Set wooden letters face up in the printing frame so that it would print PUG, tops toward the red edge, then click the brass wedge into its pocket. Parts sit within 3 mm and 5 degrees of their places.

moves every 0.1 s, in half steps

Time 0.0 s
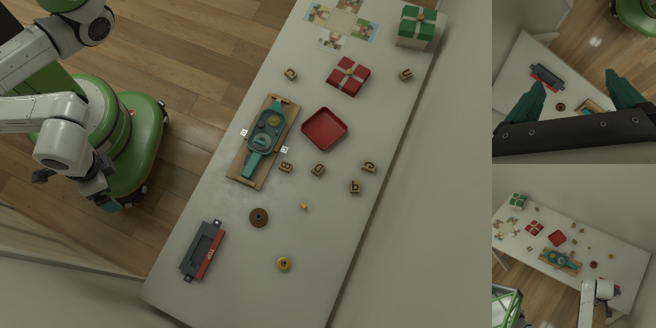C570 R407716311498600495458504591094e331677347

hold
B502501500
B508503500
B515505500
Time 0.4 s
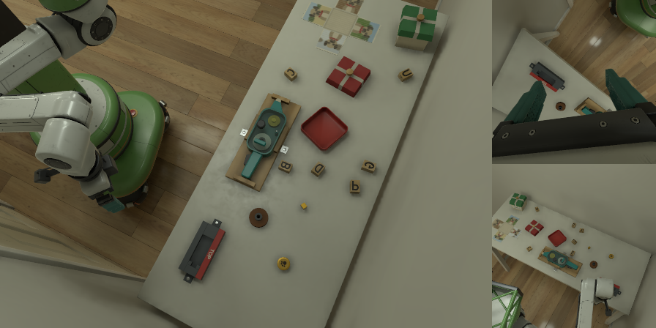C570 R409715311498600495458504591094e333677347

B522507500
B528509500
B533511501
B538513501
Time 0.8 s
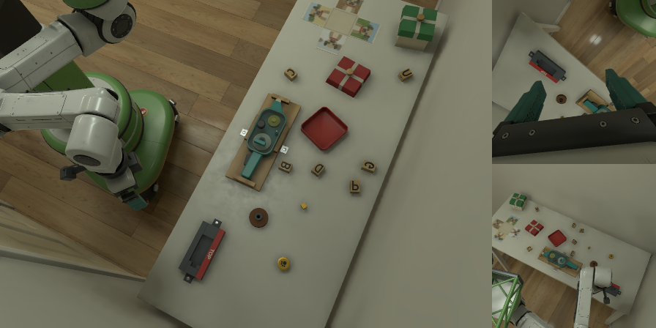C570 R424715313498600495458504591094e345677348

B541514500
B542514500
B542514501
B541514501
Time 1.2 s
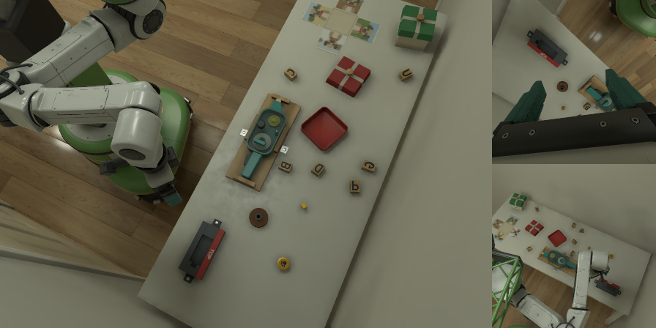C570 R443716315498600495458504591094e365677350

B539513500
B535512500
B530510500
B524508501
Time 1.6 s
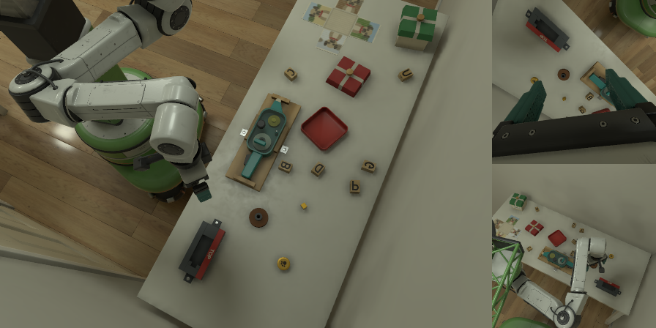C570 R459716317498600495458504591094e381677352

B517506501
B510504500
hold
hold
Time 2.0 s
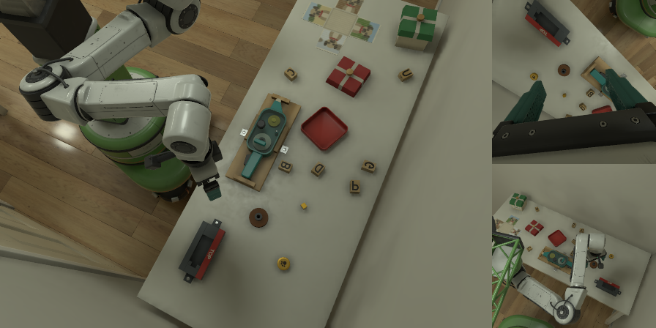C570 R463716317498600495458504591094e387676353

hold
hold
R512508501500500500460e506484501
R526518505500498502460e514470499
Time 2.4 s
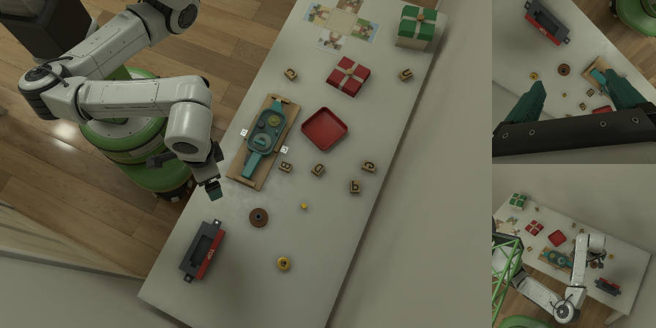C570 R464716318498600495458504591094e387675353

R547532509498492504460e534480483
R567542511495484508500e554500465
R585546513495476512460e575508454
R593546514493472513465e590508451
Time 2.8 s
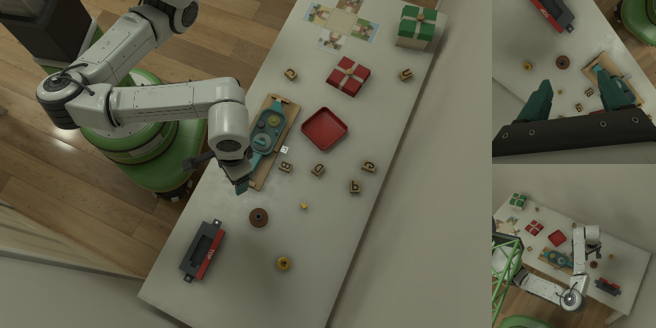C570 R480726320492599491445503584065e398674346

R597544512491472513500e597506456
R597544512491472513500e603508461
R597542512491470513500e606512467
R599540512489470511500e607514473
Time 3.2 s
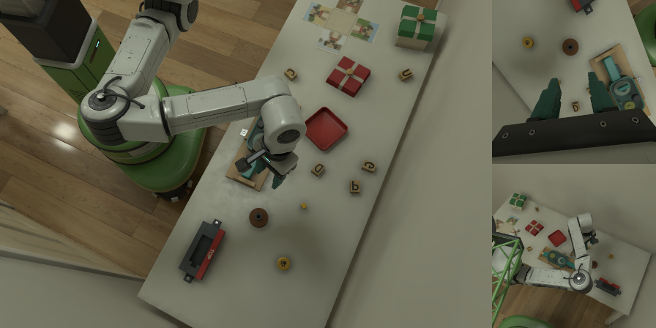C570 R501735323485597482428502570044e421675338

R599540512489470511500e607514481
R601540515487470511500e610516487
R601540513487470509500e609518495
R601536513487472509500
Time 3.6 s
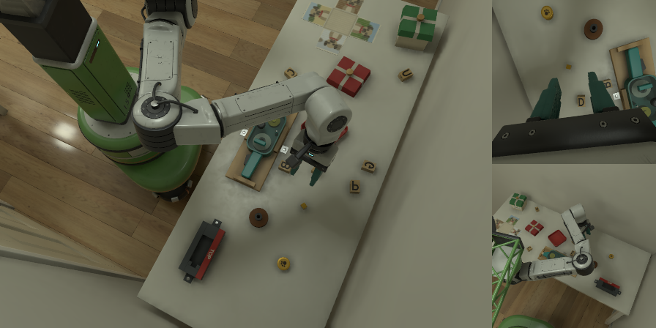C570 R522744326482594470415501552044e445679335

R601534511485472508500
R603534511485470506500
R603534513485470506500e598524520
R603536513485470504500e594522526
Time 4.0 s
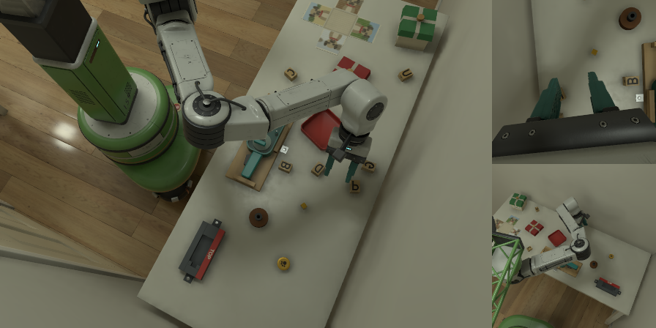C570 R545752328485589456405500532044e467684338

R593552510483470504500e584532527
R576570506483470504500e566544523
R550582503486474503500e543556515
R524584499490480501500
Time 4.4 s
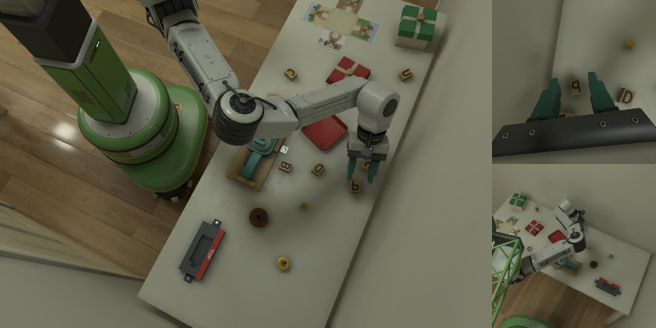C570 R559767330492583445401499513044e483693343

R508568499494488499500
R502542498
R498520500500498500500
hold
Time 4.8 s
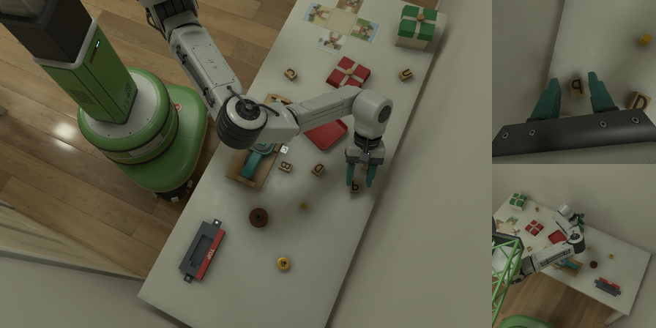C570 R560775330494582443400499509044e484700344

hold
hold
R500508498
R500520496
R499534494
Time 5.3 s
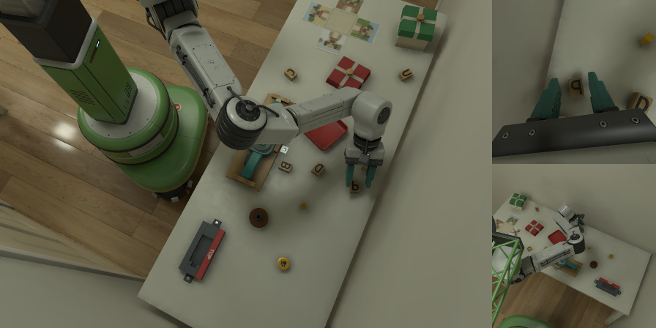C570 R560777329494582443400499509044e484701344

R498540496500498500500
R500536496
R500526500
hold
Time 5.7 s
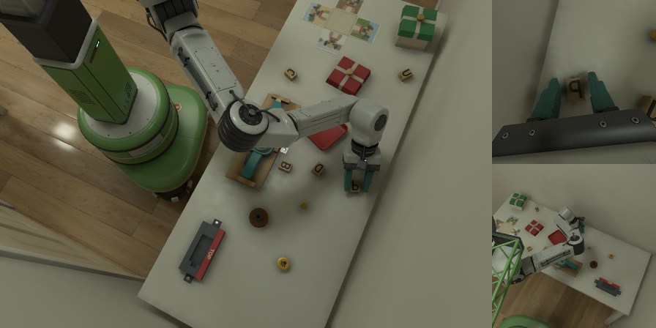C570 R560785328495582443400499508044e484706344

R500502500
hold
R500500500500500500460
R498500500500500500460
R498500500500500500460
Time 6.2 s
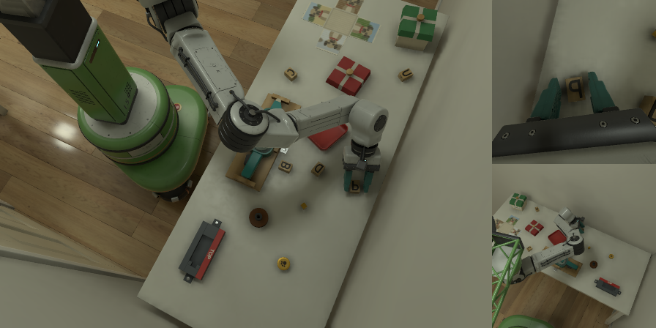C570 R560785328495582443400499508044e484706344

hold
R500498500500500500461
hold
hold
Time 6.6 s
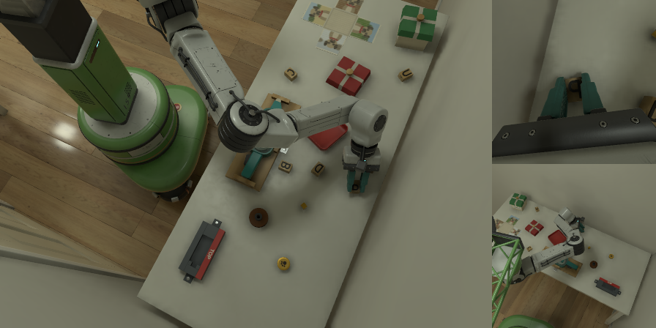C570 R560785328495582443400499508025e484706344

hold
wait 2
R500486500
R498470500
R488446495500494498500
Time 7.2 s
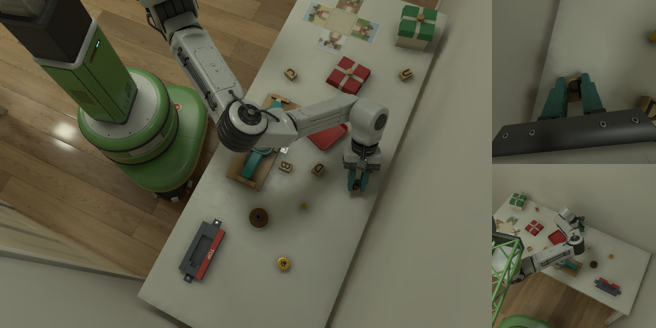C570 R559782328495582443400499508025e484705344

R475432489500488500500
R446440474500482500500
R425460464500476500500e399454463
R410480458500472500500e381460465
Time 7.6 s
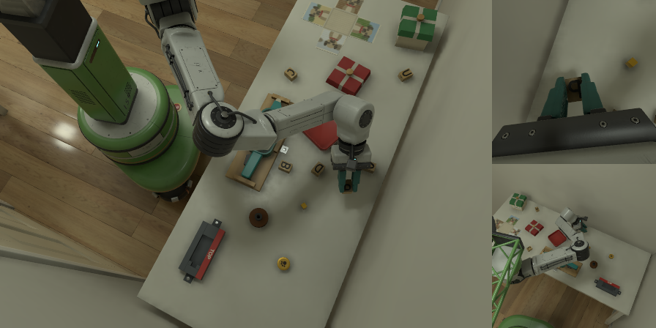C570 R549770323503582443400500495025e468695337

R408494458500470500500
R406500456500470500500
R406500456500472500500
R408498458500472500500
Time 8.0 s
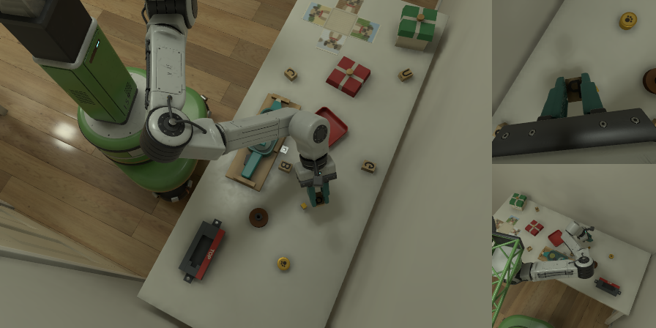C570 R529770314515582445404500473025e442690333

R408500458500472500500
R406500458502470500500
R406500458502470500500
R406500460500472500500
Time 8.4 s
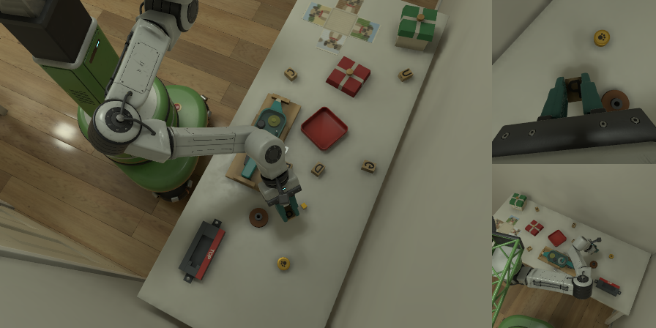C570 R509769305527582450412500453025e415686337

R406500458500472500500
R406498458500470500500e415462543
R406500458500470500500e429460543
R408500460500472500500e439462542
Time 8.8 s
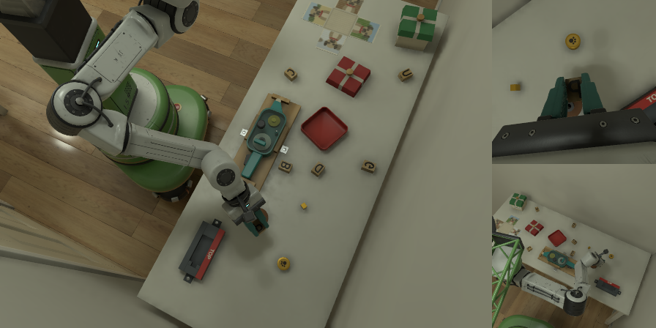C570 R489770296537582457424500435025e397679346

R408500460500472500500e462454536
R405500462502470500500e487442529
R411500463502472500500e510434519
R435498471500480500500e521448508
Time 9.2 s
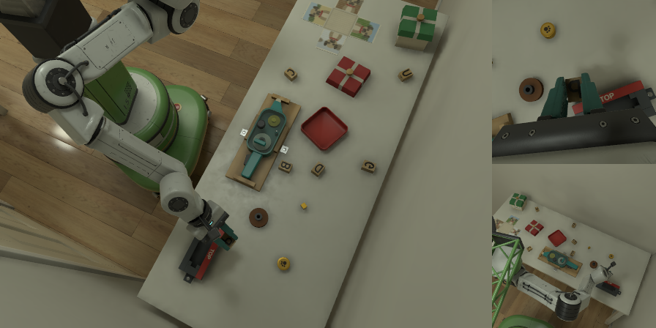C570 R469770288545582466440500420025e393667352

R462498482498488500500e522466500
R475500489500492500500e520478498
R477500490500492500500e514488497
R475498487498492500500e504498498
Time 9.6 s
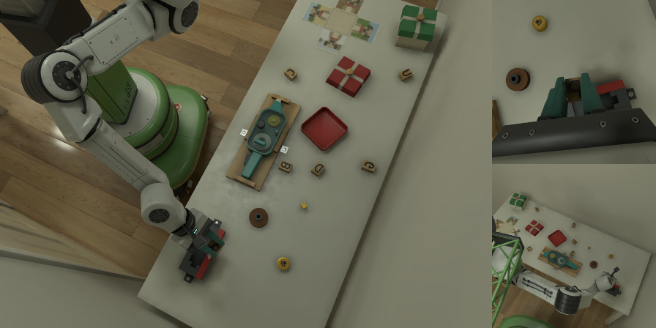C570 R462770284548582469446500416025e396662352

R477498488500492500500e488512501
R477500492500492498500e472528503
R457516487502490500500e463544504
R440528480502486500500e462556502
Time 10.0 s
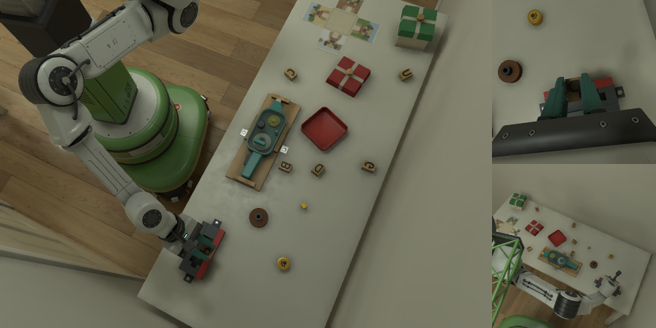C570 R455771282550582472451500413025e392667353

R450534481500488500500e470556499
R475530489e480544498
R494520497e490526499
R498508500e496510500
